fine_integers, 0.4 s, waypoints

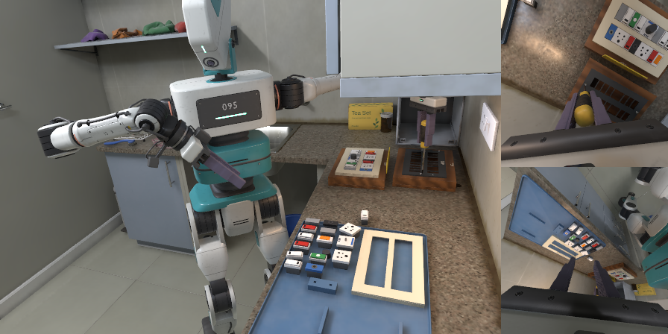R 421 -60 284, 0 67 -75, -100 0 0, 46. L 221 673 177, 1 0 -100, -100 5 -1, 29. Base. Camera 1238 -209 666, -90 21 -39, 27 96 -11
42088,-5968,28370,-17950,17976,6876,4553,22057,67292,17670,-21624,22638,-118,2873,0,0,0

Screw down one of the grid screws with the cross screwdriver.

42096,-5918,28400,-17953,17981,6874,4553,22002,67244,17463,-8708,30059,-182,12,0,-1,2
